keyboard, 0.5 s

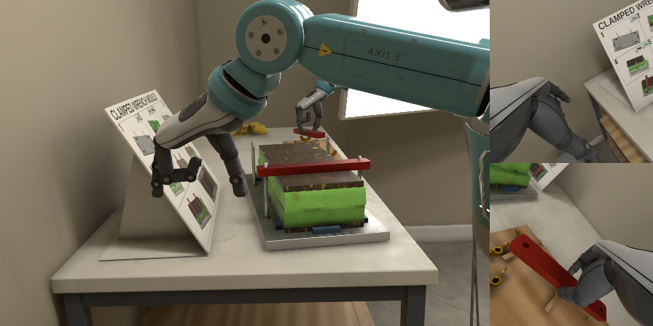R 201 251 1446, 0 100 1, -99 0 -17, 12, tips 15 28 124, 16 66 125, 7 44 65. L -67 159 529, 1 94 34, 100 1 -8, 62, tips 15 5 124, 15 -99 125, 6 -43 74. Base. Camera 1136, -1 24 97, 100 5 0

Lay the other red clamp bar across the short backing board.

R> a23 r26 s89 q20 x12 middle 0 1 -1 L> x1
